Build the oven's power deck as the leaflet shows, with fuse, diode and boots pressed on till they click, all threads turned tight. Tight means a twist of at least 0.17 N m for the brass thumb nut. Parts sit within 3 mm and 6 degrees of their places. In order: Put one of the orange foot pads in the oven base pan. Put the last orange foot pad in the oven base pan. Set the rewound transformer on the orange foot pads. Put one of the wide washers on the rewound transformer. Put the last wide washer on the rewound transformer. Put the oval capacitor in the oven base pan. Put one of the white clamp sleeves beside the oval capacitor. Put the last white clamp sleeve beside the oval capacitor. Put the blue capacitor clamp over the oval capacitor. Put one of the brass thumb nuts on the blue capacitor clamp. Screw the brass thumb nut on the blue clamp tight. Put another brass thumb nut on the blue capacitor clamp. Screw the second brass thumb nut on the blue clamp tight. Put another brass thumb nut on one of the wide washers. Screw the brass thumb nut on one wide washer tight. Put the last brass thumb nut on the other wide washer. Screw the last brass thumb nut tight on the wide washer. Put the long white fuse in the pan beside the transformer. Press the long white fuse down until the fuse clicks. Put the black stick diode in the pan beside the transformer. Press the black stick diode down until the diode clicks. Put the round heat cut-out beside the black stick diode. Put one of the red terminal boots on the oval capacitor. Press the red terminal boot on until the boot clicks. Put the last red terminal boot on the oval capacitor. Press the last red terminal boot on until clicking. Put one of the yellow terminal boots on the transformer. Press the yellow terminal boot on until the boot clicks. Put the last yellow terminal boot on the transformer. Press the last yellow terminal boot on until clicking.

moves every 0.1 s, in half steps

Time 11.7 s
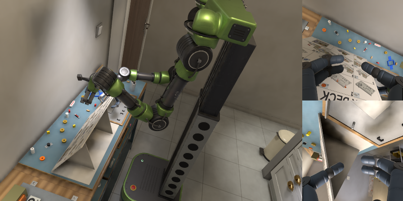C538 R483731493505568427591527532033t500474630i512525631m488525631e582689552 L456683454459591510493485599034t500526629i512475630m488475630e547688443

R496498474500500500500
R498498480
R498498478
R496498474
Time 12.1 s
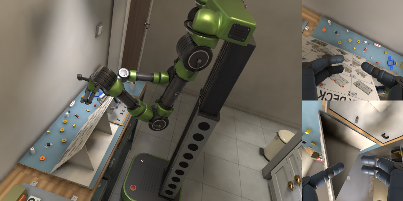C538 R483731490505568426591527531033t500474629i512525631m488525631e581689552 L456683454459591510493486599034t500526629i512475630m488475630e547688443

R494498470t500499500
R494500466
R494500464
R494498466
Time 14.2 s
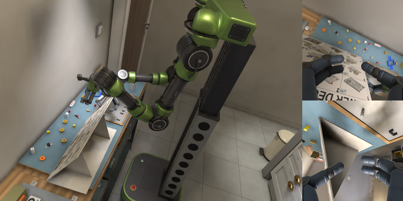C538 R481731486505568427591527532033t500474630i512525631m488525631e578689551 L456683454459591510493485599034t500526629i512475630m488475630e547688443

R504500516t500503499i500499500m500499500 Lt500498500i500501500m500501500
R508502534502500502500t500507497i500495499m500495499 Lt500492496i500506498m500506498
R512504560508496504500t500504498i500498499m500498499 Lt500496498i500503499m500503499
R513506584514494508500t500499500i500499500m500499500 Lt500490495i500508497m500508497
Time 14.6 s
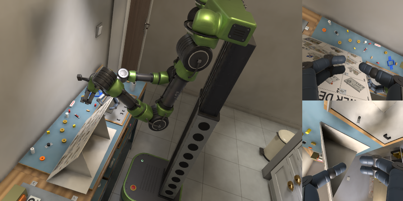C538 R482731491505569428590527533026t500479628i512522630m488522630e580689551 L456683454459591510493485599025t500521627i512479629m488479629e547688443

R517510614520490510500 Lt500503502i500499501m500499501
R519514638526488512500 Lt500504503i500498502m500498502
R521516654530484514500t500499501
R523518660532484514500
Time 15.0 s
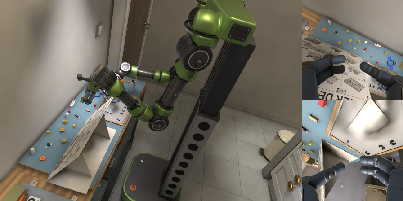C538 R484733512504578438586529542029t500476629i512522630m488522630e583689553 L456683454459591510493485599028t500523629i512478631m488478631e547688443

R525518662534482512500
R525518662534482512500
R523518664534482510500
R523518664534480510500
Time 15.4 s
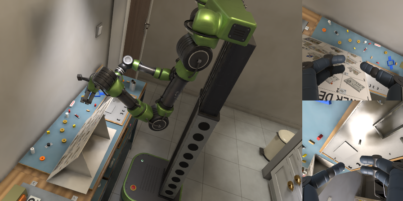C538 R488737537504588452580526554029t500476630i512522630m488522630e584689554 L456683454459591510493485599029t500524629i512478631m488478631e547688443

R523518664534480510500
R523518664534480510500
R523520664534480508500
R523520664536480508500
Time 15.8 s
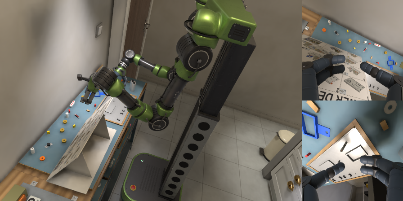C538 R491740562503595468573520566029t500476630i512522630m488522630e582689556 L456683454459591510493485599029t500524629i512478631m488478631e547688443

R523522662536478506500
R523522660538478506500
R521522656538476504500
R521524648538478502500
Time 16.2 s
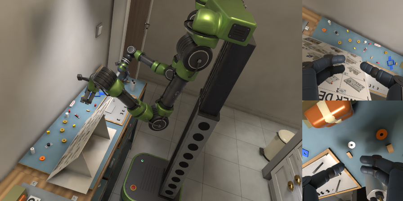C538 R494743584502599485565510575029t500476630i512522630m488522630e578688560 L456683454459591510493485599029t500524629i512478631m488478631e547688443

R519524630534480502500
R515526606528482500500
R511526574520488500500
R508526544
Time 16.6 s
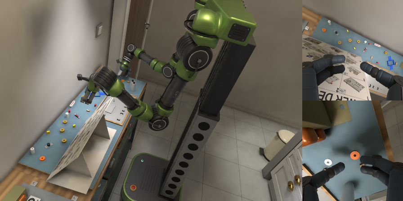C538 R496748603502600501557498582029t500476630i512522630m488522630e574687565 L456683454459591510493486599029t500524629i512478631m488478631e547688443

hold
R504510508
hold
hold
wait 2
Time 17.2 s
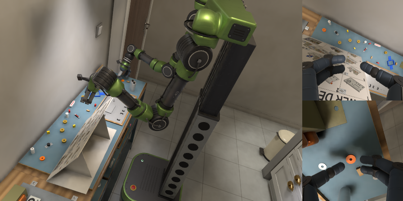C538 R496750605502600503556496583029t500476630i512522630m488522630e573687565 L456683454459591510493486599029t500524629i512478631m488478631e547688443

hold
R500500498
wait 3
R500508496
R498516496
R498522496
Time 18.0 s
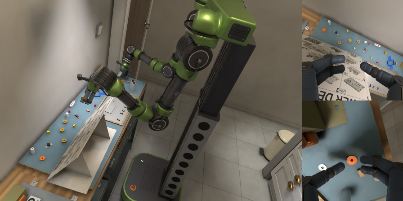C538 R496751604502600503556496583029t500476630i512522630m488522630e573687565 L456683454459591510493486599029t500524629i512478631m488478631e547688443

R500522498
R502518498
R502514498
hold
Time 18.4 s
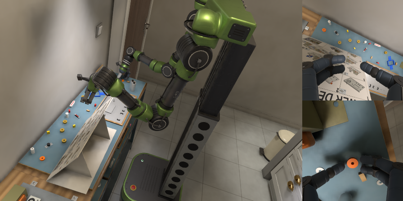C538 R496754604502600503556496583029t500476630i512522630m488522630e573687565 L456683454459591510493486599029t500524629i512478631m488478631e547688443

hold
hold
R502500500t500504500i500496500m500496500
Rt500505500i500495500m500495500
Rt500505500
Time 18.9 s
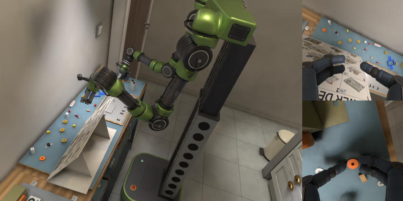C538 R496755604502600503556496583022t500479630i512519630m488519630e573687565 L456683454459591510493486599029t500524629i512478631m488478631e547688443

Rt500505500i500495500m500495500
Rt500505500i500495500m500495500
Rt500505500i500495500m500495500
Rt500505500i500495500m500495500
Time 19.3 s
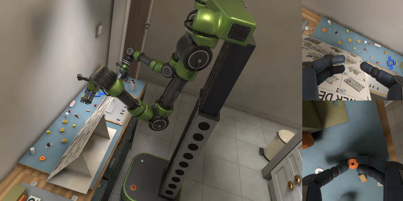C538 R496755604502600503556496583013t500484630i512515631m488515631e573687565 L456683454459591510493486599029t500524629i512478631m488478631e547688443

Rt500501499i500499499m500499499
Rt500503498i500498498m500498498
hold
Rt500503499i500497499m500497499
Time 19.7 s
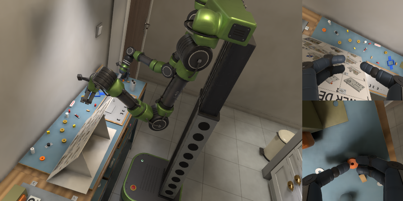C538 R496755604502600503556496583011t500486629i512515630m488514630e573687565 L456683454459591510493486599029t500524629i512478631m488478631e547688443

hold
hold
R502498500
R502496500
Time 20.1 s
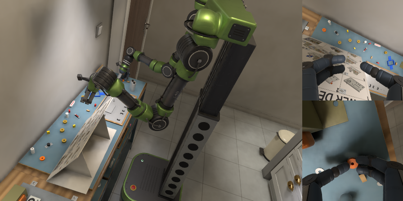C538 R496754604502600503556496583011t500486629i512514631m488514631e573687565 L456683454459591510493485599029t500524629i512478631m488478631e547688443

R502492498
R502486498
R502476498
R502466498500498502500
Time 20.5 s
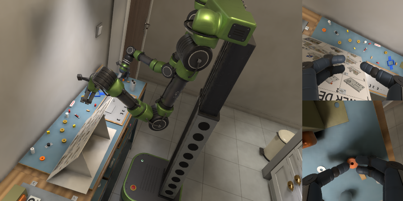C538 R496752604502600503556496583011t500486629i512514631m488514631e573687565 L456683454459591510493486599029t500524629i512478631m488478631e547688443

R500450488500492500500
R498438472500486500500
R493440436500474500500
R491450400500464500500
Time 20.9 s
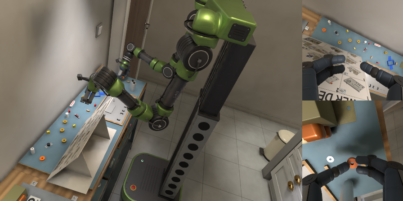C538 R495744599501600503549496587011t500486629i512514631m488514631e574688564 L456683454459591510493486599029t500524629i512478631m488478631e547688443

R487468370500458500500
R485482352500456500500
R485490346498456500500
R485496342498456500500
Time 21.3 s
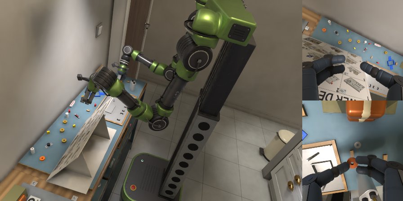C538 R493741577501600504528496596011t500486629i512514631m488514631e576688559 L456683454459591510493486599029t500524629i512478631m488478631e547688443

R483500342498458500500
R483504342498458500500
R485506346498460500500
R485510354498460500500
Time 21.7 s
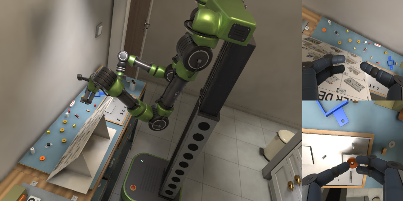C538 R490741553500600504506496600011t500485629i512514631m488514631e576688555 L456683454459591510493486599029t500524629i512478631m488478631e547688443

R489516374498464500500
R491522398498470500500
R495526432
R498528462498490502500
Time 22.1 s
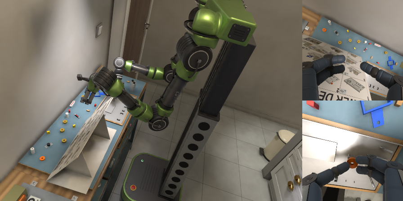C538 R488744539500600504491496600011t500485629i512514631m488514631e573688553 L456683454459591510493485599029t500524629i512478631m488478631e547688443

R500520484
hold
hold
R502502500500500500500
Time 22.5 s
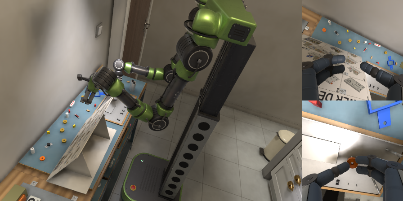C538 R488747537499600503490497599011t500485629i512514631m488514631e573688553 L456683454459591510493485599029t500524629i512478631m488478631e547688443

hold
hold
R500500502
R500500502
R500502502
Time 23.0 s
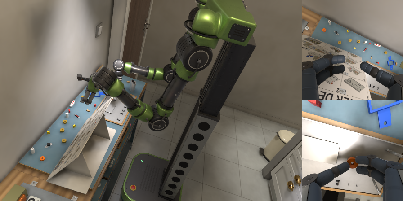C538 R488747537500600503490497599011t500485629i512514631m488514631e573688553 L456683454459591510493485599029t500524629i512478631m488478631e547688443

R500504500
R500506500
R502506500
R502506500
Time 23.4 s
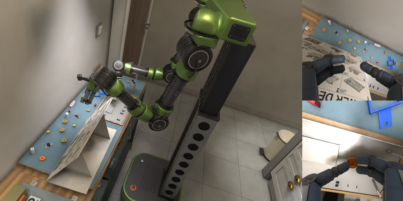C538 R487748537500600503490497599011t500485629i512514631m488514630e572688553 L456683454459591510493485599029t500524629i512478631m488478631e547688443

R502506500
hold
R502502502
hold
hold
